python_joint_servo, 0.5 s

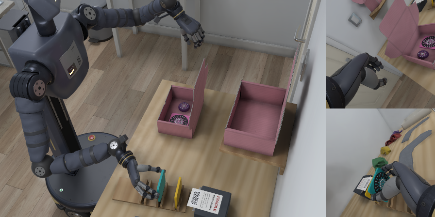R joints 8 29 -21 109 -40 -63 151, 608 -329 108, 97 11 -21, 11 -99 0, 85, tips 15 0 125, 21 101 126, 4 100 125, -13 95 122, -28 97 106. L joints 40 53 -11 113 61 -86 0, 548 323 237, 19 6 -98, -89 44 -14, 30, tips 15 -24 125, 21 -69 125, 4 -69 125, -12 -69 121, -27 -71 109. Torso joints 662. Base. Camera 931 -977 1313, -26 62 -74, 94 33 -6
right.servo_j([0.140, 0.502, -0.359, 1.902, -0.704, -1.104, 2.632])
right.gripper.move(0.085)
right.move_thumb(0.015, 0.000, 0.125)
right.move_index(0.021, 0.101, 0.126)
right.move_middle(0.004, 0.100, 0.125)
right.move_ring(-0.013, 0.095, 0.122)
right.move_little(-0.028, 0.097, 0.106)
left.servo_j([0.693, 0.917, -0.189, 1.967, 1.067, -1.505, 0.008])
left.gripper.move(0.030)
left.move_thumb(0.015, -0.024, 0.125)
left.move_index(0.021, -0.069, 0.125)
left.move_middle(0.004, -0.069, 0.125)
left.move_ring(-0.012, -0.069, 0.121)
left.move_little(-0.027, -0.071, 0.109)
torso.move(0.662)
base.move(0.000, 0.000, 0.000)

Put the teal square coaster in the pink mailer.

right.servo_j([0.202, 0.573, -0.433, 2.103, -0.524, -1.256, 2.303])
right.gripper.move(0.070)
right.move_thumb(0.016, 0.020, 0.125)
right.move_index(0.021, 0.090, 0.128)
right.move_middle(0.005, 0.091, 0.125)
right.move_little(-0.028, 0.098, 0.106)
left.servo_j([0.692, 0.917, -0.189, 1.968, 1.067, -1.505, 0.007])
left.move_little(-0.027, -0.072, 0.109)
